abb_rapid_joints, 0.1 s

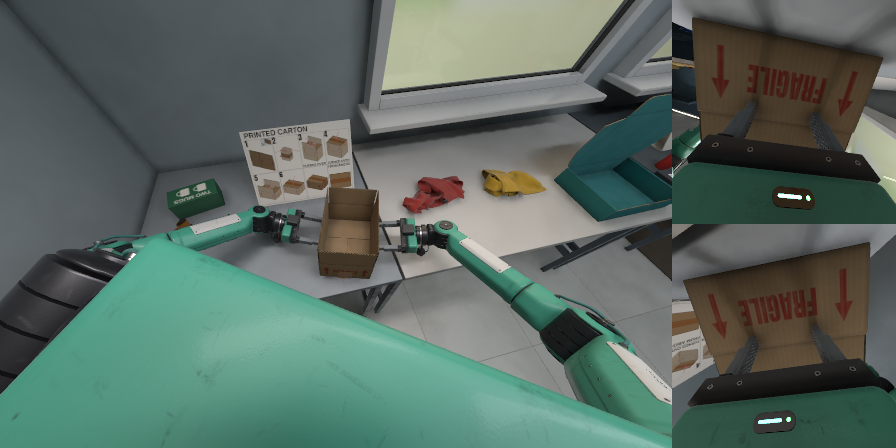R joints 44 25 -74 68 140 -58 74, 540 29 902, -25 94 -21, -97 -26 -1, 80. L joints 9 53 -41 92 143 -46 70, 486 227 903, 26 -94 -21, 97 26 1, 80. Torso joints 787. Base. Camera 121 27 1565, 52 20 -83, 36 -93 0
T_ROB_R: MoveAbsJ [44.0,24.6,-74.4,68.5,140.2,-58.0,73.5], vmax, fine, tool0;
T_ROB_R: g_MoveTo 79.6;
T_ROB_L: MoveAbsJ [8.8,53.3,-41.1,92.3,143.4,-46.2,70.0], vmax, fine, tool0;
T_ROB_L: g_MoveTo 80.4;
Set_torso [786.9];
Set_base [0.0,0.0,0.0];

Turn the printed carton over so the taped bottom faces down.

T_ROB_R: MoveAbsJ [43.6,23.8,-74.4,67.4,140.1,-58.4,73.2], vmax, fine, tool0;
T_ROB_R: g_MoveTo 79.5;
T_ROB_L: MoveAbsJ [8.6,52.8,-41.2,92.0,143.3,-45.4,70.3], vmax, fine, tool0;
T_ROB_L: g_MoveTo 80.2;
